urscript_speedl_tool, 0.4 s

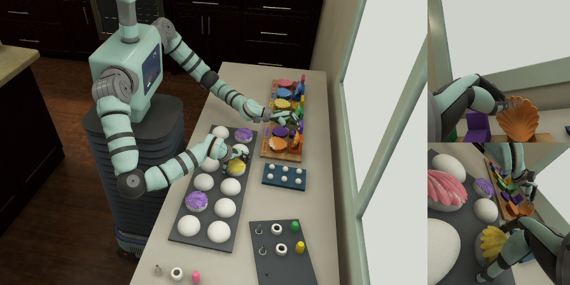R 76 920 909, 8 100 4, 81 -9 58, 81, tips 13 -13 102, 18 88 105, 3 92 104. L 323 844 1036, 60 58 -55, -78 59 -23, 1, tips 13 -33 105, 18 -46 106, 4 -47 106. Base. Camera 1811, 0 66 75, 100 1 0

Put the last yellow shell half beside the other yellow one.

speedl(in_tool([-0.001, 0.001, 0.002, 0.00, 0.00, 0.00]), a=5) # right
rq_move(46) # right
set_thumb([0.000, 0.028, 0.006]) # right
set_index([0.000, -0.011, 0.002]) # right
set_middle([0.000, -0.039, 0.002]) # right
speedl(in_tool([-0.001, 0.002, 0.000, 0.00, 0.00, 0.00]), a=5) # left
rq_move(238) # left
set_thumb([-0.002, 0.012, 0.002]) # left
set_index([0.002, -0.013, 0.004]) # left
set_middle([0.002, -0.010, 0.003]) # left
set_base([0.000, 0.000, 0.000])
